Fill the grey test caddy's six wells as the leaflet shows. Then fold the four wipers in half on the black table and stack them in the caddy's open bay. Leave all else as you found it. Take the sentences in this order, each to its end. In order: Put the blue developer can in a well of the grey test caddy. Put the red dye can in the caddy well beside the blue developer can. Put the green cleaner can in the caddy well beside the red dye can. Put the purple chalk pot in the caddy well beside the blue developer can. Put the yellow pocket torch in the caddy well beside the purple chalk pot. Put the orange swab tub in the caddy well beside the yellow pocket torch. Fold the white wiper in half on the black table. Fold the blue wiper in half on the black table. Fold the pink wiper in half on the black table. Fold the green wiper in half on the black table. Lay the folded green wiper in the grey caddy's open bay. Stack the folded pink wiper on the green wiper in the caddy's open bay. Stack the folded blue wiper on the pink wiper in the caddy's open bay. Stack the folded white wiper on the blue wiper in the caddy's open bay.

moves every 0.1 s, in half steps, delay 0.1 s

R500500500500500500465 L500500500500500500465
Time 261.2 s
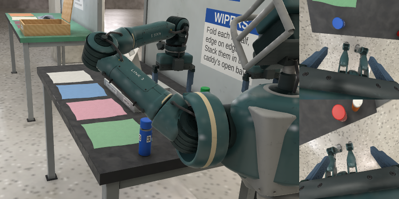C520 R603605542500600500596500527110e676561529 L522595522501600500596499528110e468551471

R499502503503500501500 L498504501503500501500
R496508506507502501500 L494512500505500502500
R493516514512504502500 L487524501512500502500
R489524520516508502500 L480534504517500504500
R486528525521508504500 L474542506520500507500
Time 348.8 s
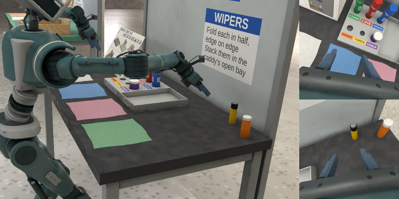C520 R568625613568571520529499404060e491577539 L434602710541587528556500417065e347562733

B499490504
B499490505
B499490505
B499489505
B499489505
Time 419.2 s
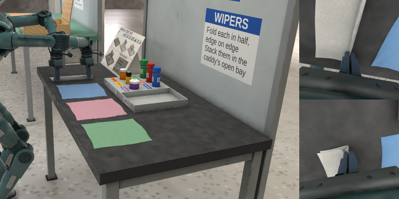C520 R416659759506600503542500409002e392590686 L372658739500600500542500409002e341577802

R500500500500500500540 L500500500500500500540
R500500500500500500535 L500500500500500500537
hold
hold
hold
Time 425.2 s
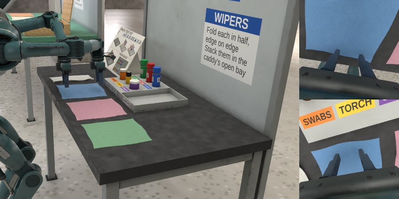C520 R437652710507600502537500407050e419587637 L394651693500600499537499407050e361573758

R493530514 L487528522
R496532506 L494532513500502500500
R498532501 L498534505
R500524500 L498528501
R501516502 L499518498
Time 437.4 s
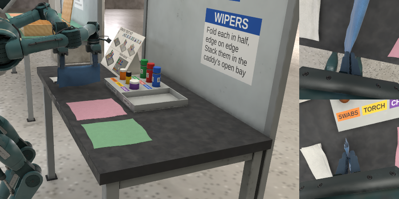C520 R431631724506600503542500409008e413577648 L388630704499600500541500409002e349562768

L500500500
hold
hold
hold
hold
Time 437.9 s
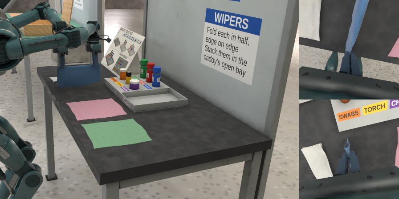C520 R431631724506600503542500409008e413577649 L388630704500600500541500409002e349562768

hold
hold
hold
hold
hold
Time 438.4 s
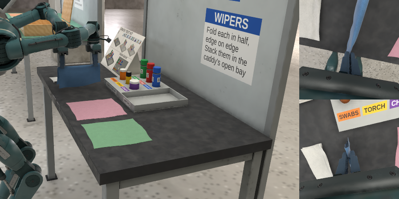C520 R431631724507600503542500409008e413577649 L388630704499600500541500409002e349562768

hold
hold
hold
hold
hold
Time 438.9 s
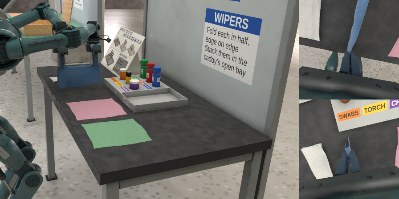C520 R431631724506600503542500409008e413577649 L388630704499600500541500409002e349562768

hold
hold
hold
hold
hold
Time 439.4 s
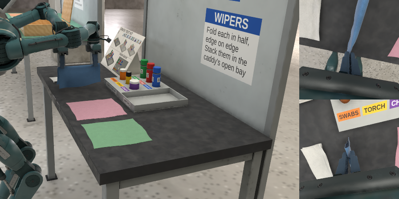C520 R431631724507600503542500409008e413577649 L388630704499600500541500409002e349562768

hold
hold
hold
hold
hold
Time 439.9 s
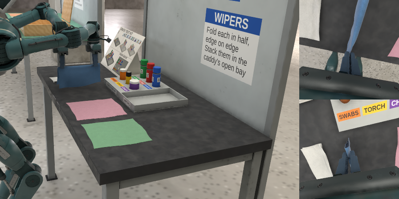C520 R431631724507600503542500409008e413577649 L388630704499600500541500409002e349562768

hold
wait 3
R501504497 L501504497
R503508492 L504508494
R506514487 L506514489
R508520484 L508520484e514500486
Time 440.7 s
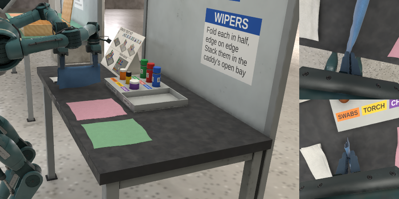C520 R431632722507600503542500409008e414578647 L389631703500600500541500409002e351563767

R510524481 L510524481
R509526479 L509526479
R511526478 L509526479
R511524478 L511524478
R511522478 L510522477499500498500
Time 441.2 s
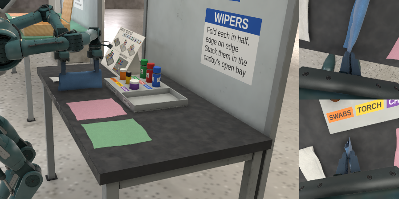C520 R434638717507600503542500409008e416580643 L391638698499600500541500409002e355564762

R510522477 L510522477
R512522476 L512522476
R512522476 L512522476
R512522476 L512522476
R512522476 L512522476
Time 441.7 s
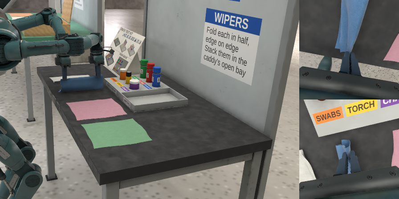C520 R437645710506600503542500409008e419583635 L394644691500600500541500409002e361569755

R511522478 L510522477
R511524478 L509524479
R511524478 L511524478
R511524478 L511524478
R511526478 L511526478
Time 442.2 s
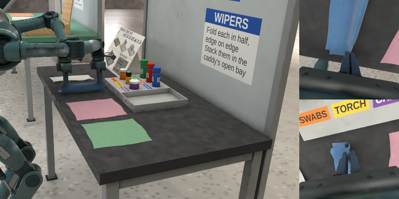C520 R440651704506600503542500409008e421587630 L397651685500600500541500409002e365573749

R509526479 L509526479
R511522478 L511524478
R511520478 L511522478
R512518476 L510518477
R511516478 L510514477
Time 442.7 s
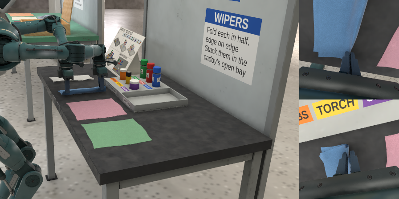C520 R442657699506600503542500409008e421589626 L399657679500600500541500409002e368577744

R508510484 L508508482
R506506489 L506504489
L502502495
R501500497
hold
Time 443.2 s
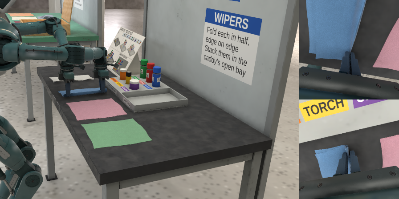C520 R444659695506600503542500409008e422590623 L401658676500600500541500409002e370579740

hold
R500500500500500500540 L500500500500500500540
R500500500500500500540 L500500500500500500540
R500500500500500500538 L500500500500500500540
L500500500500498500540
L500500500500498500540
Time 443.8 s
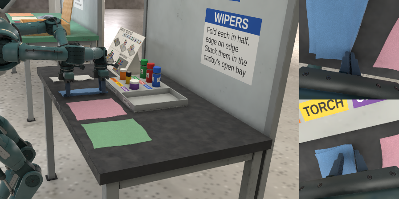C520 R444659695506600503542500409039e422590623 L401658676500600500542500409002e370579740

L500500500500500500540
L500500500500500500540
hold
hold
hold
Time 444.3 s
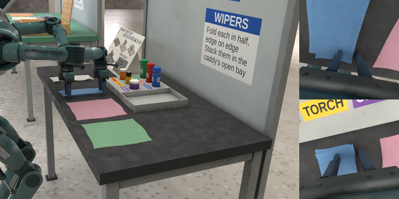C520 R444659695506600503542500409050e422590623 L401658676500600500542500409042e370579740

hold
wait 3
R500492500 L500492500
R500482500 L500482500
R499470503 L501470502
R498462505 L498462505
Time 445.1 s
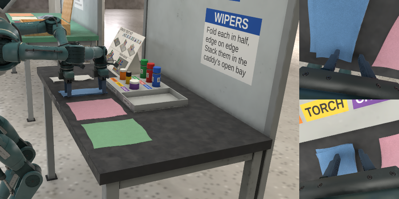C520 R444657695506600503542500409050e422589622 L401656676500600500542500409050e370578740

R491458515 L492460516
R487460527 L487462527e485468526
R483466533 L485466532
R483472533 L485472532
R488480524 L489480526
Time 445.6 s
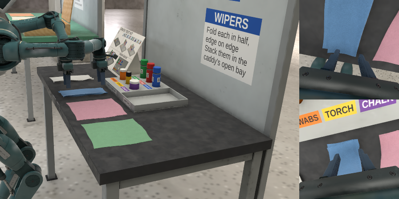C520 R441647700506600503542500409050e421585626 L399646681500600500542500409050e366571746

R492486516 L492486518
R497494508
R499498503 L498498501
hold
hold
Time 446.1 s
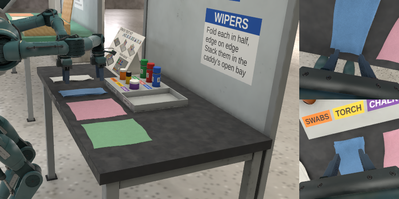C520 R439644704506600503542500409050e420583630 L397643685500600500542500409050e364569750

L500506500
L501512502
L499520503
L499528503500498500500
L498534501
L498536501500498500500
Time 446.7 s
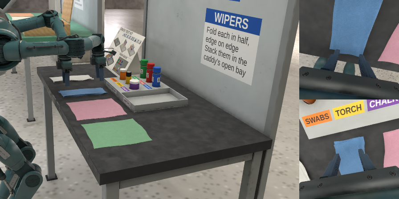C520 R439644704506600503542500409050e420583630 L396648685500600500543500410050e365572750

L499536503500498500500
L499534503500498500500
L499534503500498500500
L499530503
L499522503500498500500
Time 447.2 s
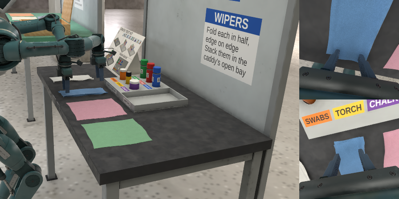C520 R439644704506600503542500409050e420583630 L396658686500600500544500410050e366577750

L498516501
hold
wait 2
L501502502
hold
L500502504500502500500
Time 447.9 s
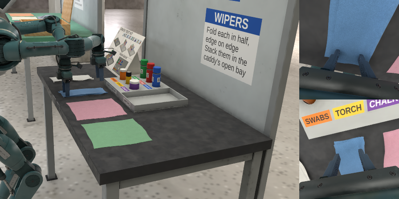C520 R439644704506600503542500409050e420583630 L396660686500600500545500411050e366578750

L499502507500504500500
L499502509500504500500
L499502509500506500500
L499502509500506500500
L499502509502504499500
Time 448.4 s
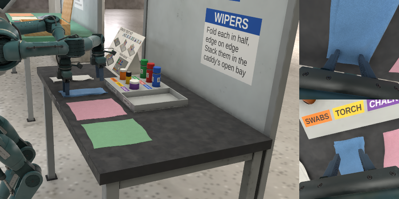C520 R439644704506600503542500409050e420583630 L396660688500600499541499409050e365578752

L500502511502504499500
L500502511500506500500
L500502511500506500500
L499502509
L500502506503504501500
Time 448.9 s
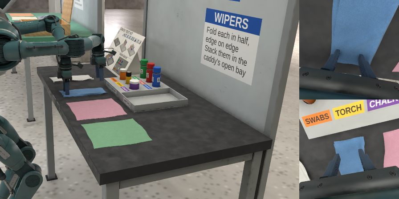C520 R439644704506600503542500409050e420583630 L396660690500600499537499407050e364578753

L500502504
L499502503500502500500
hold
L501502502
hold
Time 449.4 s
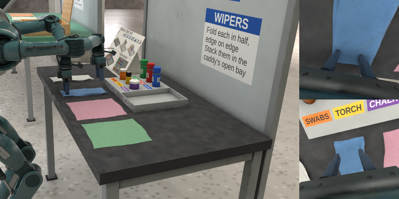C520 R439644704506600503542500409050e421583630 L395660690500600500536500407050e364578753

hold
L501494502500498500500
L501482502
L500464500500496500500
L499450498500494500500
L500444500500494500500
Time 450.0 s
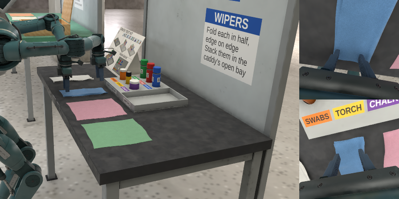C520 R439644704506600503542500409050e420583630 L395655690500600500538500408050e363576754

L500446500500496500500e490464502
Re499492498 L500458500500496500500
L500472500
L500488500
hold
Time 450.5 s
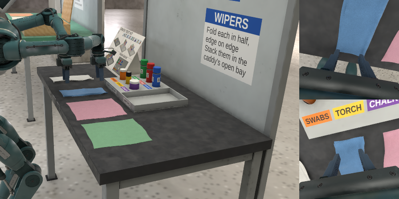C520 R439644704506600503542500409050e420582630 L395644691500600499541499409050e361568755

L500500500
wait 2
B500498500
B500494500
B500490500
B500485500
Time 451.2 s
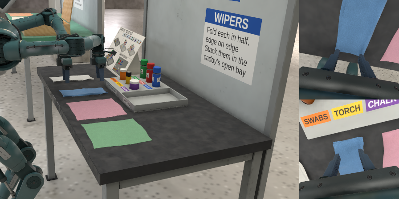C520 R440644702506600503542500409050e421582628 L396644689500600499541499409050e362568753

B500481499
B500478499
B500475500
B500471500
B500468499
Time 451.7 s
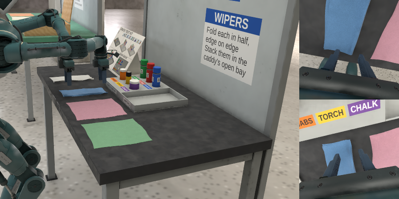C520 R446644691506600503542500409050e427582616 L402644677500600499541499409050e368568741

B500466499
B500465499
B499464500
B499463500
B500462499
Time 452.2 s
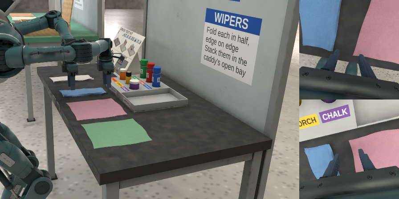C520 R454644673506600503541500409050e435582598 L410644659500600499541499409050e376568724

B500462499
B500463499
B500464499
B500465499
B500467500
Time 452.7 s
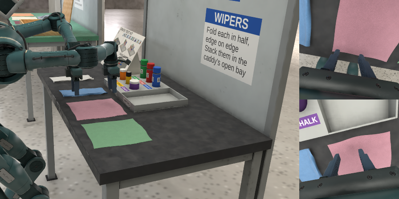C520 R462644654506600503541500409050e443582580 L418644641500600499541500409050e385568705

B500470500
B500473499
B500476499
B500479500
B500483500
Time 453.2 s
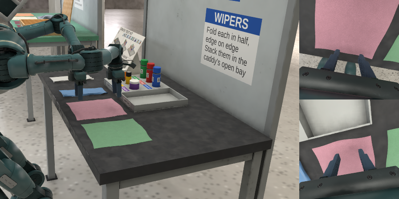C520 R468644642506600503541500409050e448582569 L424644628500600499540500409050e390568694

B500487500
B500491500
hold
hold
hold
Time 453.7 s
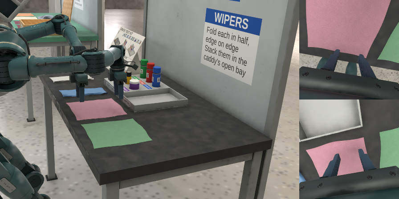C520 R470644637506600503541500409050e450582563 L426644624500600499540500409050e392568688

hold
hold
R498504505 L499504503
R496508510 L496508506
R492514518 L492516512
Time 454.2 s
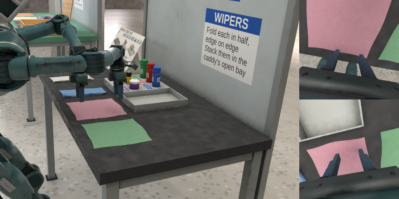C520 R470645638506600503541500409050e450582564 L426644625500600499540500409050e392568689

R488520524 L489520515
R486524529500502500500 L488524518
R487526531 L488526518
R487526531 L488526518502502499500
R486526529 L490528517
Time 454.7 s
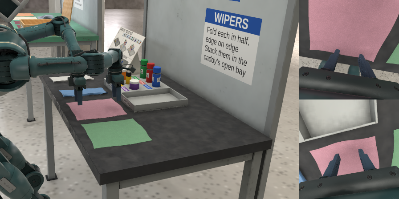C520 R466651646506600503540500408050e448586572 L422651629500600500540500408050e391571693

R490528523 L492530512
R494532517500502500500 L495532509
R496536510 L499530503
R499534503 L500528500
R500526500 L500522500
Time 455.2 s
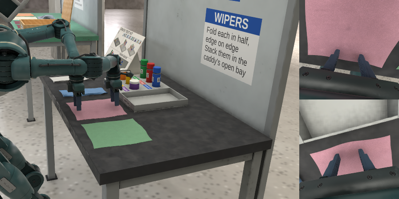C520 R465659650506600502539500408050e447591576 L421659631500600500540500408050e391575694

R500518500 L500514500
L500506500
R500504500 L500504500
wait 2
R500504500500500500496 L500504500501500502495
hold
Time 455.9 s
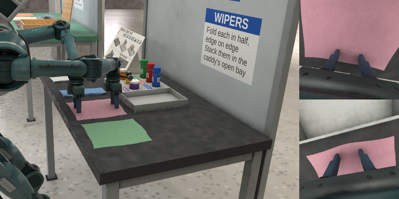C520 R465661650506600502539500408050e446592577 L421661631500600500540500408050e391576694

hold
L499504503500500500500
R500504500500500500496 L499504503500500500496
hold
hold
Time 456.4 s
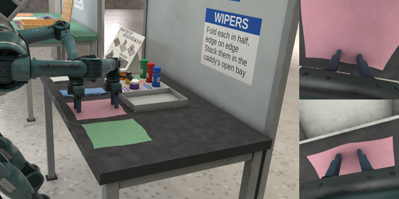C520 R465661650507600502539500408043e446592577 L421661631500600500540499408042e391577694

hold
R500504500501500502495 L501504502500500500495
hold
R500504500500500500500
hold
R500504500500500500496 L500504500503500501496
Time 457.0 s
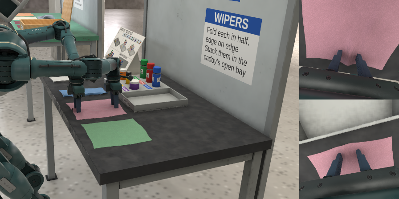C520 R464661650507600503539500408038e447592577 L421661631500600499540499408037e391577694

hold
L499504503500500500500
L499504503
R500504500500500500495 L501504502500500500496
hold
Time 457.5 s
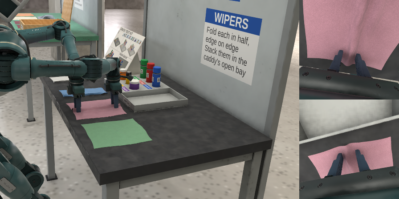C520 R464661650507600503539500408030e447592577 L421661631500600500540500408030e391577694

hold
hold
R501504502500500500496 L498504501500500500495
hold
hold
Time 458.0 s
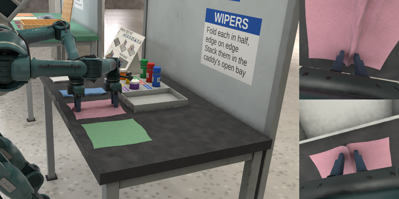C520 R464661650507600502540500408026e446592577 L421661631500600499540499408025e391577694

hold
R502504499501500502496 L500504500501500502496
hold
R502504499500500500500
hold
R500504500500500500495 L501504502500500500496
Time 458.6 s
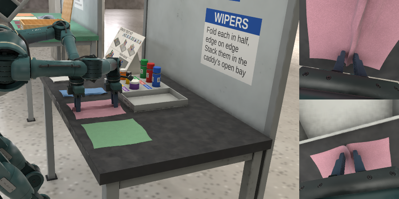C520 R464661650506600503540500408022e446592577 L421661631500600500540500408022e391577694

hold
hold
hold
R500504500500500500496 L498504501502500499495
hold
hold
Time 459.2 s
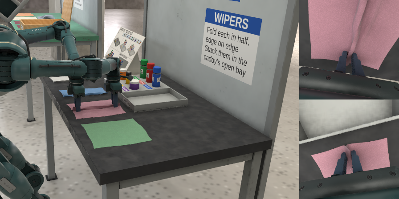C520 R464661650506600503540500408014e446592577 L421661631500600500540500408014e391576694

hold
R502504499500500500493 L498504501501500502493
R502504499500500500493 L498504501501500502493
L500504500
L500504500498502501495
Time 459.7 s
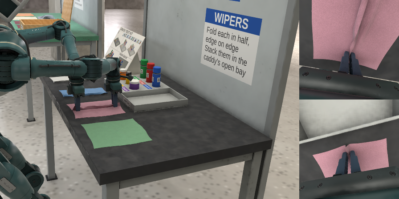C520 R464661650506600503540500408009e446592577 L421661631500600501540500408004e391576694

hold
L499504498
hold
hold
L499504498500500500500
hold
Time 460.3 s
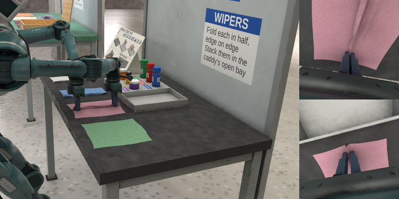C520 R464661650506600503540500408009e447592577 L421661631500600500540500408002e391576694

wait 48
R502498499 L499498498
R500490500 L499490498
R500478500 L499478498
R500466500 L500468500
R500462500 L500464500
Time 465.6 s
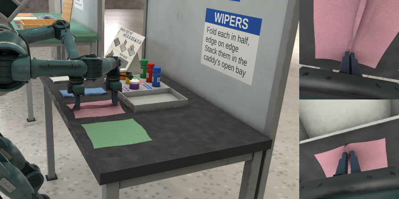C520 R465658650506600503540500408009e447590576 L421657631500600500540500408002e390574694

R499462503 L498462501e493476503
R498460505 L497460503e491474504
R497460508 L497462508e488476507
R494462511 L496464510
R493466514500498500500 L494464513501498502500
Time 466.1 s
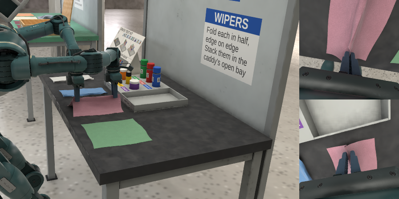C520 R464648651506600503540500408009e447585576 L421648632500600500540500408002e388569696

R492466516 L492464516
R492464518 L492464516500498500500
R490466519 L492466516
R490466519500498500500 L492466516
R490468519 L492468516
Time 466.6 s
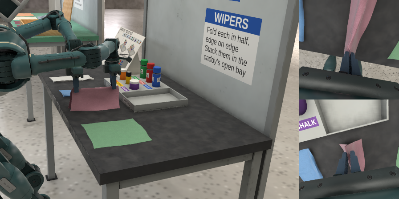C520 R462638656506600503541500409009e444580582 L419637636500600500541500409002e382563701

R493470516 L493470516500498500500
R494478513 L494478513
R497486508 L497486508
L499494503
hold
